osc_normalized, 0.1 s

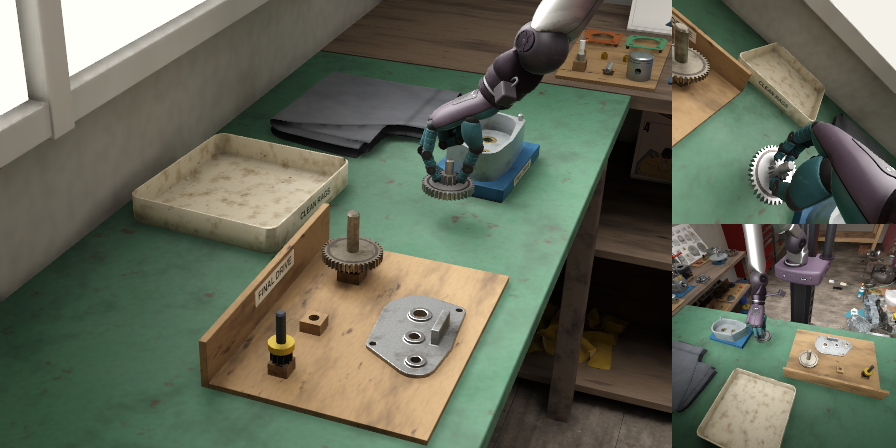R 517 20 80, 0 1 -100, 98 21 0, 20, tips 16 29 124, 25 64 125, 7 64 125, -10 42 56, -22 42 51. Camera -77 1358 770, 45 -76 -47, -86 -51 1

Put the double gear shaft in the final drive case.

[0.003, -0.027, 0.053, -0.001, 0.001, -0.007, 0.89, 0.000, 0.000, 0.000, 0.000, 0.000, 0.000, 0.000, 0.000, 0.000, 0.000, 0.000, 0.000, 0.000, 0.000, 0.000]
